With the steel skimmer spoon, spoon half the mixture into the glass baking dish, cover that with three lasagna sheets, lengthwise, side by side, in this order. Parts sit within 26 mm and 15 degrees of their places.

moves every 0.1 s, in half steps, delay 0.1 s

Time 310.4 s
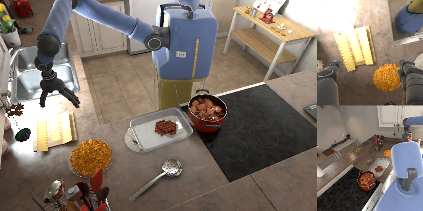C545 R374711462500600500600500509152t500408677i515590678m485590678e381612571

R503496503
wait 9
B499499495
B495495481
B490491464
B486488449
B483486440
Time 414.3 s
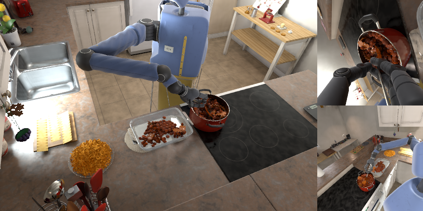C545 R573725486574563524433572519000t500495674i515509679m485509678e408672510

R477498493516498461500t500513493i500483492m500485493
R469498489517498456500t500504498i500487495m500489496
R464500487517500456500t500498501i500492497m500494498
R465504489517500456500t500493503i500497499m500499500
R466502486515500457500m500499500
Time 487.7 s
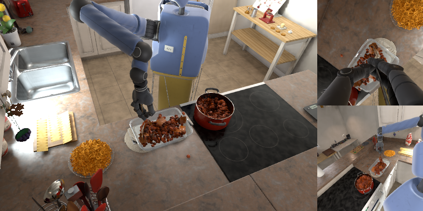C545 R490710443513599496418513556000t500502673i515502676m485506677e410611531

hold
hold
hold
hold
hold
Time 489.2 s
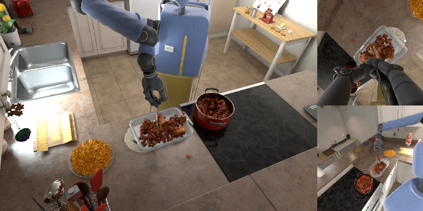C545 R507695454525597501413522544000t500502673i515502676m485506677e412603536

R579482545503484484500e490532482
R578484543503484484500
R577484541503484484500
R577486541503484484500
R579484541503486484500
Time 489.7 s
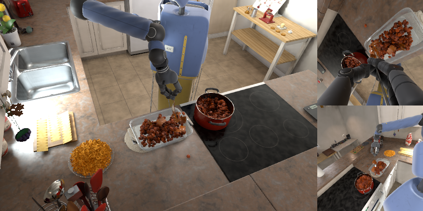C545 R528691465537593507411533532000t500502673i515502676m485506677e411608532

R579486541503486484500
R582492542501486485500
R586498541502486487500
R589506544502488489500
R593514544502492489500e526528464
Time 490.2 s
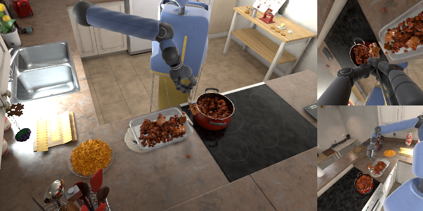C545 R549689476546588514412543521000t500502673i515502676m485506677e414613526

R591518545501494491500e530528463
R591516545501492491500e535530461
R589522546501492491500e537534460
R581526538501494491500e530538463
R546548524504496488500e502560468
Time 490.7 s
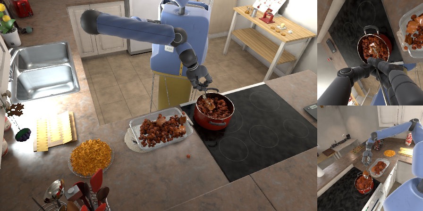C545 R573694487551584518414549515000t500502673i515502676m485506677e424619516

R506570506506498485500
R475584494505500484500
R462586488504500486500
R460576488504500488500
R460564488503500490500
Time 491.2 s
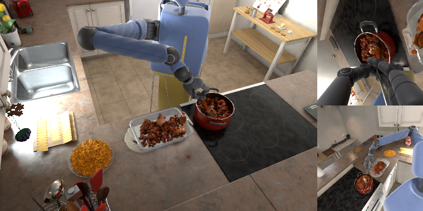C545 R571714487560577523420558516000t500502673i515502676m485506677e418638511

R459538486502500493500
R457514485e467508522
R456506483i500485492e474492522
R459504484
R461504486
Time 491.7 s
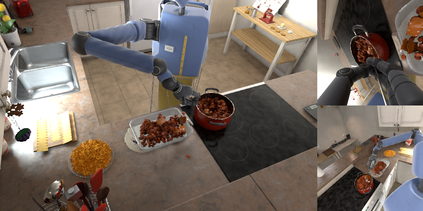C545 R560720484566571525425564517000t500500673i515499676m485503677e406648515

R464502487
R465502489
R467502490
R469502489
R473500490
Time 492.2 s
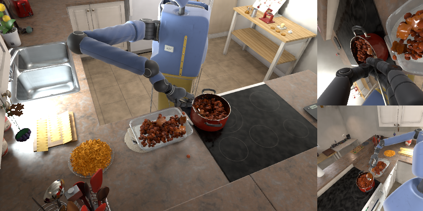C545 R551720481567570525426565518000t500499674i515499676m485503677e400650520

R495498497
R520492508494502515500
R536476518494508519500
R543456526494514521500
R542438530493522523500
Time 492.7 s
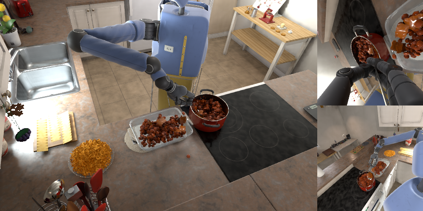C545 R553717482564574522423561520000t500501673i515500676m485504677e401647520

R537428530494528525500e542408505
R533424529494532525500e545404508
R535426528496532525500e553404507
R537426523497530522500e561406507
R539432521497528522500e568408509
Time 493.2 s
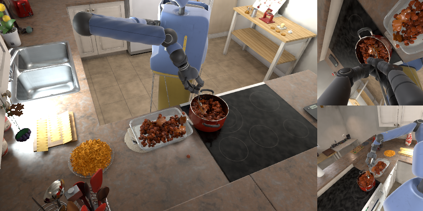C545 R562699488550587503420545539000t500501673i515500677m485505677e413624520

R535444516496526518500e562424509
R528460514498520513500e549446507
R515476508498510507500e525472504
Re505492503
R503498501500500500500
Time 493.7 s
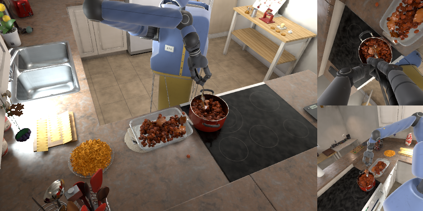C545 R568689491539592493423537552000t500501673i515500677m485505677e428606522

hold
hold
hold
R508496504503512501500
R512496504504524505500
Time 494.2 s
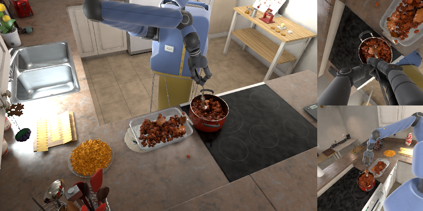C545 R568689491539592492425536555000t500501673i515500677m485505677e429605522

R518496504503532508500
R523494505503534508500
R523496505504536507500
R522496501504536507500e551472500
R521496499503536509500
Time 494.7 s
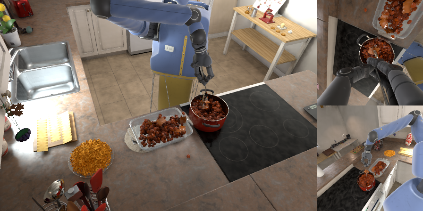C545 R572688491530594486441530575000t500501673i515500677m485505677e438600521

R522496501503536509500
R523502501503538508500
R522510497503536508500
R516530497502526506500
R511552501501514504500
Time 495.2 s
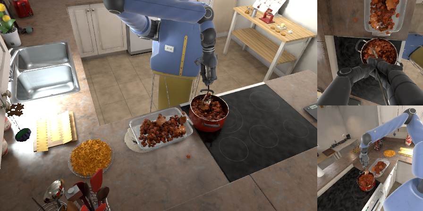C545 R577691490517597481468524592000t500501673i515500677m485505677e456594519

R505566503501506502500
R503568501e507534472
R503564501500496500500e504534473
R506556500500488500500e501534477
R507534496500478500500
